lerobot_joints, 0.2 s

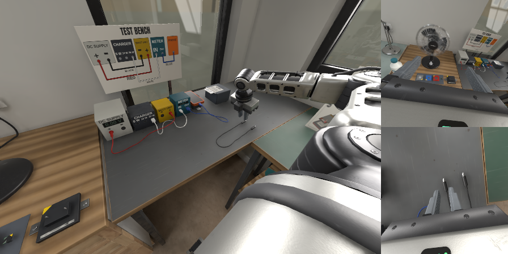R joints 85 92 -95 100 68 -85 105, 340 -574 49, -2 -35 -94, -100 8 0, 22. L joints 121 121 -42 129 -53 82 11, 209 368 437, 92 -26 -29, -27 -96 2, 110. Torso joints 422. Base. Head -39 41. Camera 106 -53 423, 59 -47 -66, -63 -78 0
{"right_j1.pos": 85.1, "right_j2.pos": 91.7, "right_j3.pos": -94.7, "right_j4.pos": 99.5, "right_j5.pos": 68.4, "right_j6.pos": -85.3, "right_j7.pos": 105.3, "right_grip.pos": 20, "left_j1.pos": 121.3, "left_j2.pos": 121.3, "left_j3.pos": -41.9, "left_j4.pos": 129.3, "left_j5.pos": -52.8, "left_j6.pos": 81.9, "left_j7.pos": 10.6, "left_grip.pos": 100, "t1.pos": 421.6, "forward.pos": 0.0, "left.pos": 0.0, "turn_left.pos": 0.0, "pan.pos": -38.7, "tilt.pos": 41.2}

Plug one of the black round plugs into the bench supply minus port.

{"right_j1.pos": 84.8, "right_j2.pos": 91.5, "right_j3.pos": -94.9, "right_j4.pos": 99.1, "right_j5.pos": 68.6, "right_j6.pos": -84.9, "right_j7.pos": 104.5, "right_grip.pos": 20, "left_j1.pos": 121.3, "left_j2.pos": 121.3, "left_j3.pos": -41.9, "left_j4.pos": 129.3, "left_j5.pos": -52.9, "left_j6.pos": 81.9, "left_j7.pos": 10.6, "left_grip.pos": 100, "t1.pos": 421.6, "forward.pos": 0.0, "left.pos": 0.0, "turn_left.pos": 0.0, "pan.pos": -38.5, "tilt.pos": 41.1}
